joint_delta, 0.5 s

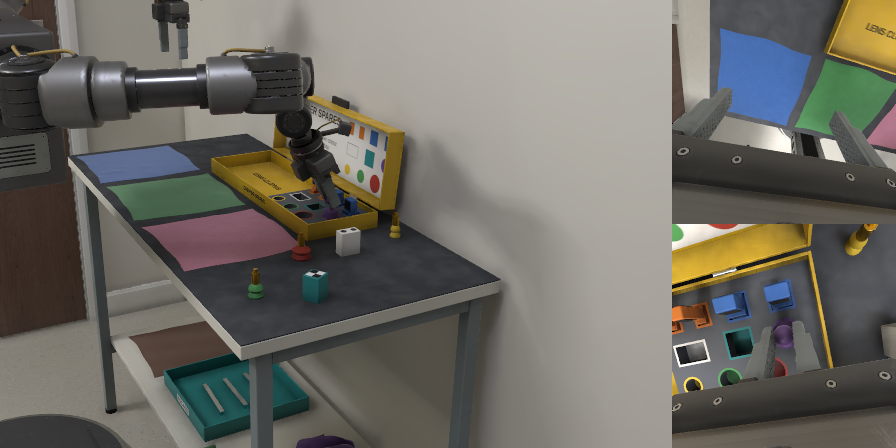R joints 94 32 -102 93 -69 -19 152, 646 -243 863, 42 -2 -91, -5 -100 0, 20. L joints 139 30 -134 91 -75 41 140, 541 330 1093, 0 0 -100, 0 -100 0, 110. Torso joints 660. Base. Camera -215 -1605 1436, 50 78 -36, 85 -53 2

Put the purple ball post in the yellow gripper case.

R489501499497510491494496 B500500500
